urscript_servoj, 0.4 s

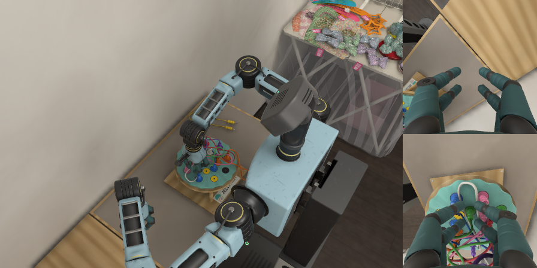R joints 94 13 -104 104 -89 80 -83, 374 14 164, 0 -5 -100, 99 -12 0, 14, tips 19 -15 131, 19 15 131, -19 16 131, -19 -16 131. L joints 76 88 -74 128 -89 92 87, 362 338 230, 0 0 -100, 68 73 0, 30, tips 18 23 131, 19 -23 131, -19 -23 131, -19 23 131. Torso joints 754. Base. Camera -99 628 1360, 36 -50 -79, -81 -59 0
servoj([1.6408, 0.2305, -1.8084, 1.8071, -1.5531, 1.3910, -1.4570]) # right
rq_move(224) # right
set_thumb([0.019, -0.015, 0.131]) # right
set_index([0.019, 0.015, 0.131]) # right
set_middle([-0.019, 0.016, 0.131]) # right
set_ring([-0.019, -0.016, 0.131]) # right
servoj([1.3322, 1.5325, -1.2946, 2.2294, -1.5568, 1.6058, 1.5173]) # left
rq_move(187) # left
set_thumb([0.018, 0.023, 0.131]) # left
set_index([0.019, -0.023, 0.131]) # left
set_middle([-0.019, -0.023, 0.131]) # left
set_ring([-0.019, 0.023, 0.131]) # left
set_torso([0.754])
set_base([0.000, 0.000, 0.0000])

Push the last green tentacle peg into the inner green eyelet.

servoj([1.6530, 0.2061, -1.7865, 1.7824, -1.5303, 1.4109, -1.4600]) # right
rq_move(223) # right
set_thumb([0.019, -0.016, 0.131]) # right
set_middle([-0.019, 0.018, 0.131]) # right
set_ring([-0.019, -0.015, 0.131]) # right
servoj([1.3317, 1.5321, -1.2951, 2.2285, -1.5573, 1.6054, 1.5166]) # left
set_base([0.000, 0.000, 0.0002])
